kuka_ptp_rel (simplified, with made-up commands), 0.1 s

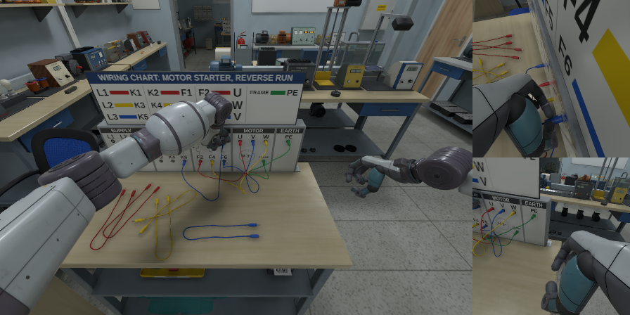R joints 85 82 -85 112 -105 34 -133, 641 -392 1018, 3 42 -91, 100 -8 0, 12, tips 24 35 133, 26 81 135, 8 54 93. L joints 86 19 -69 65 51 -88 146, 926 63 995, 38 -48 -79, 5 -84 53, 0, tips 22 -42 133, 28 -69 137, 9 -56 78. Torso joints 531. Base. Head 0 38. Camera 161 0 1520, 79 0 -62, 0 -100 0

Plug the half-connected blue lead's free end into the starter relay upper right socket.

R: GRIP(12.7)
L: PTP_REL {A1 -0.43, A2 2.30, A3 0.43, A4 3.55, A5 0.22, A6 -1.23, A7 0.42}
L: GRIP(1.3)
L: SET_thumb({thumb_x -0.2, thumb_y 2.1, thumb_z 0.1})
L: SET_index({index_x -0.5, index_y -1.8, index_z 0.1})
